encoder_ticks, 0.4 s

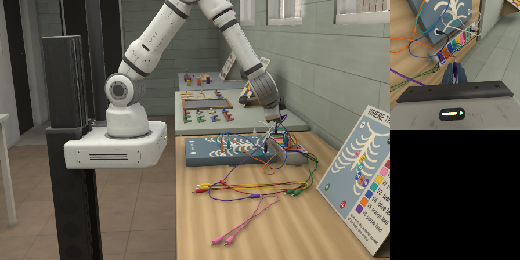R joints 11 33 117 78 52 -66, 585 72 986, 31 72 -62, 1 65 76, 10. Torso joints 542. Base. Camera 410 -1461 1312, -8 97 -23, 100 7 -3
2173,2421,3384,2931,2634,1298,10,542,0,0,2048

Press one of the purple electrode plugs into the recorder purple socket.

2136,2442,3298,2821,2642,1079,0,542,0,0,2048
